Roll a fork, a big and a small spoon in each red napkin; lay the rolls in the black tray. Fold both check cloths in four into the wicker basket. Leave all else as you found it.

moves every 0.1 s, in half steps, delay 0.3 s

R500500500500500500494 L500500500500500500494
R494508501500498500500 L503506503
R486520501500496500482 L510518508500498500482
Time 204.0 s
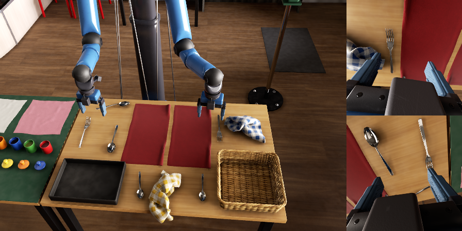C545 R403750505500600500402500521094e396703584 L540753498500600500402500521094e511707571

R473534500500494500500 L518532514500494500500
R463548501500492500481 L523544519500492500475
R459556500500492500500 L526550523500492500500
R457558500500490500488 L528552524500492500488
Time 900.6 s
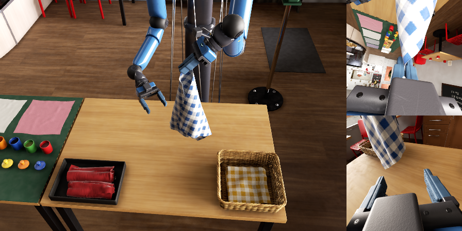C545 R479747506550530419415500447080e479699622 L507666472426566487517500402006e565682536

hold
hold
hold
hold
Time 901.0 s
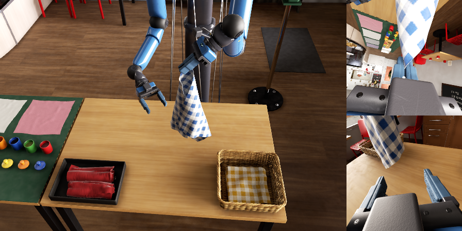C545 R479747506550530419415500447080e479699622 L507666472426566487517500402006e565682536

hold
hold
hold
hold
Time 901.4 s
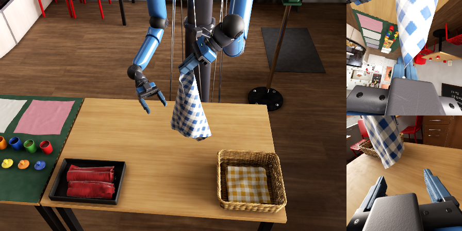C545 R479747506550530419415500447080e479699622 L507666472426566487517500402006e565682536

hold
hold
hold
hold
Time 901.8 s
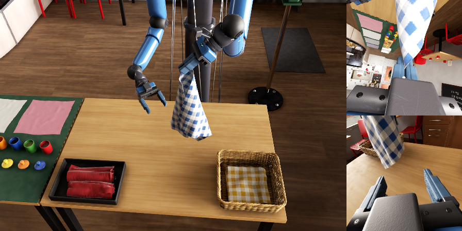C545 R479747506550530419415500447080e479699622 L507666472426566487517500402006e565682536

hold
hold
hold
hold
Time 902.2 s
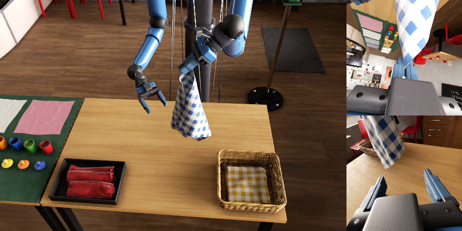C545 R479747506550530419415500447080e479699622 L507666472426566487517500402006e565682536

hold
hold
hold
hold
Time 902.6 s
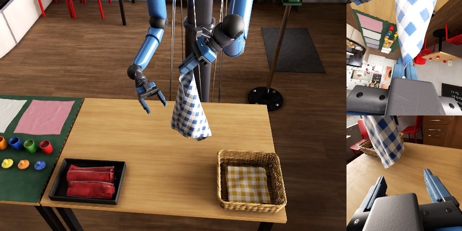C545 R479747506550530419415500447080e479699622 L507666472426566487517500402006e565682536

hold
hold
hold
hold
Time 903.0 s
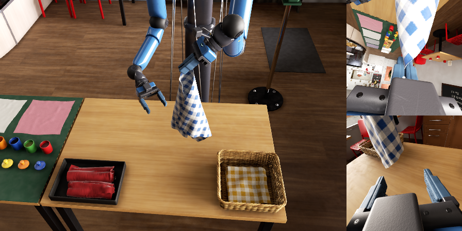C545 R479747506550530419415500447080e479699622 L507666472426566487517500402006e565682536

hold
hold
hold
hold
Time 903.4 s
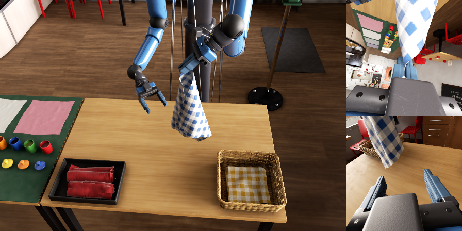C545 R479747506550530419415500447080e479699622 L507666472426566487517500402006e565682536

hold
hold
hold
hold
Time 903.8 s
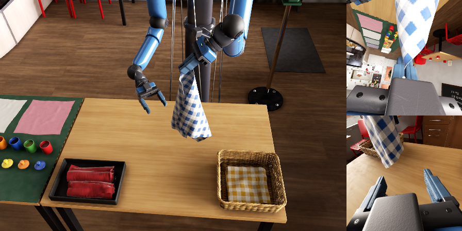C545 R479747506550530419415500447080e479699622 L507666472426566487517500402006e565682536

hold
hold
hold
hold
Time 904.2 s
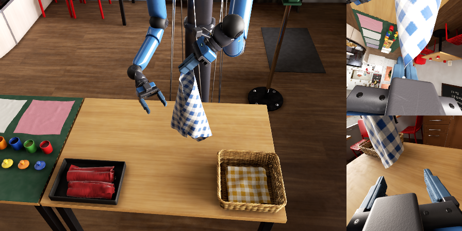C545 R479747506550530419415500447080e479699622 L507666472426566487517500402006e565682536

hold
hold
hold
hold
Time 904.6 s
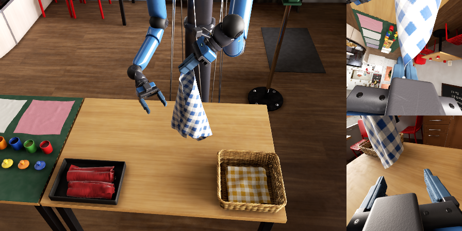C545 R479747506550530419415500447080e479699622 L507666472426566487517500402006e565682536

hold
hold
hold
hold
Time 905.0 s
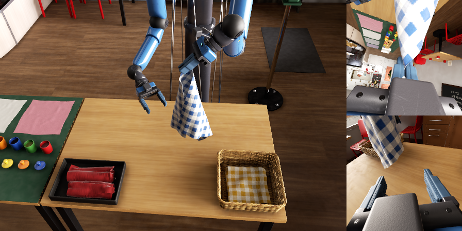C545 R479747506550530419415500447080e479699622 L507666472426566487517500402006e565682536

hold
hold
hold
hold
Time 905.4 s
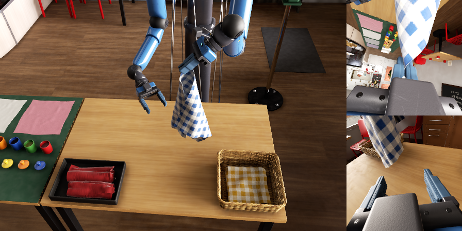C545 R479747506550530419415500447080e479699622 L507666472426566487517500402006e565682536

hold
hold
hold
hold
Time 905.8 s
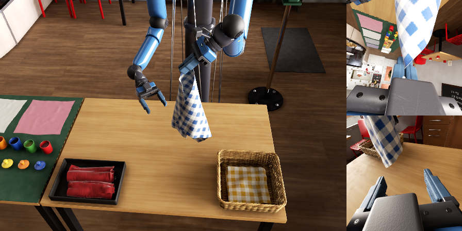C545 R479747506550530419415500447080e479699622 L507666472426566487517500402006e565682536

hold
hold
hold
hold
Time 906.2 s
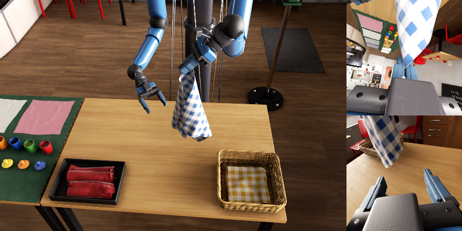C545 R479747506550530419415500447080e479699622 L507666472426566487517500402006e565682536

hold
hold
hold
hold
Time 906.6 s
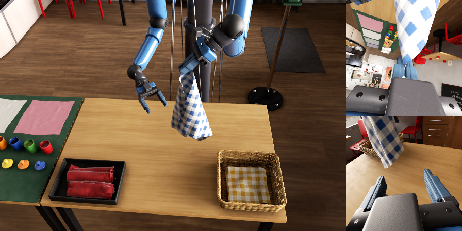C545 R479747506550530419415500447080e479699622 L507666472426566487517500402006e565682536

hold
hold
hold
hold
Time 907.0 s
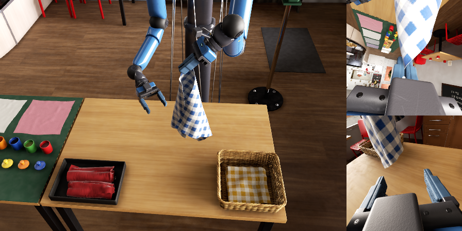C545 R479747506550530419415500447080e479699622 L507666472426566487517500402006e565682536

hold
hold
hold
hold
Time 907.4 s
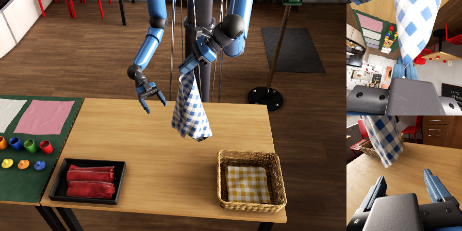C545 R479747506550530419415500447080e479699622 L507666472426566487517500402006e565682536

hold
hold
hold
hold
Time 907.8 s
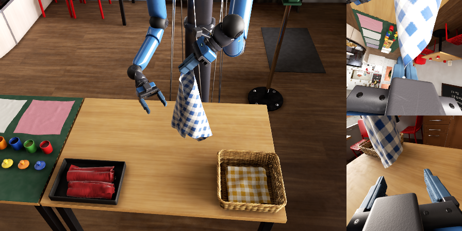C545 R479747506550530419415500447080e479699622 L507666472426566487517500402006e565682536

hold
hold
hold
hold
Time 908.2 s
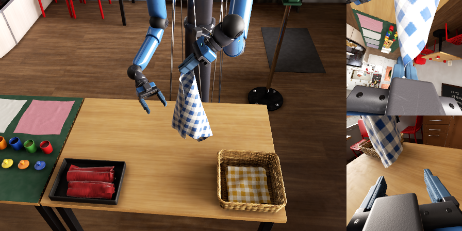C545 R479747506550530419415500447080e479699622 L507666472426566487517500402006e565682536

hold
hold
hold
hold
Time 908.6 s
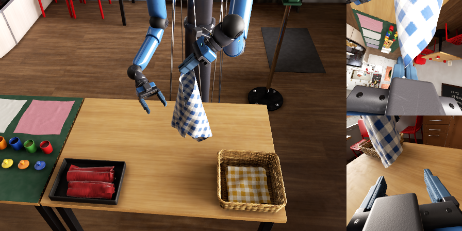C545 R479747506550530419415500447080e479699622 L507666472426566487517500402006e565682536

hold
hold
hold
hold
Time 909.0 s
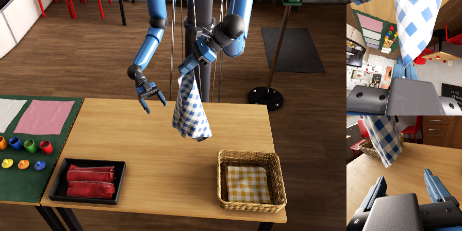C545 R479747506550530419415500447080e479699622 L507666472426566487517500402006e565682536

hold
hold
hold
hold
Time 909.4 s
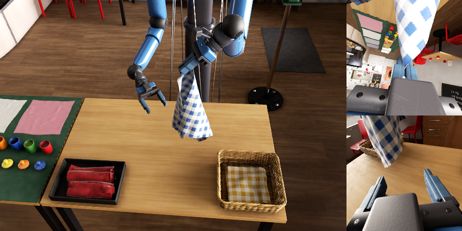C545 R479747506550530419415500447080e479699622 L507666472426566487517500402006e565682536

hold
hold
hold
hold
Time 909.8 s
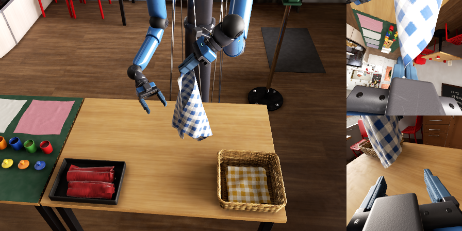C545 R479747506550530419415500447080e479699622 L507666472426566487517500402006e565682536

hold
hold
hold
hold
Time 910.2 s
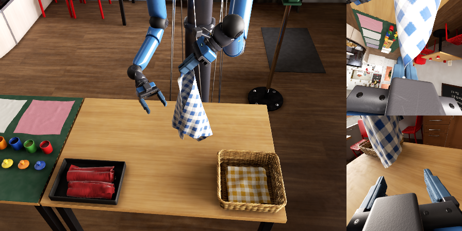C545 R479747506550530419415500447080e479699622 L507666472426566487517500402006e565682536

hold
hold
hold
hold
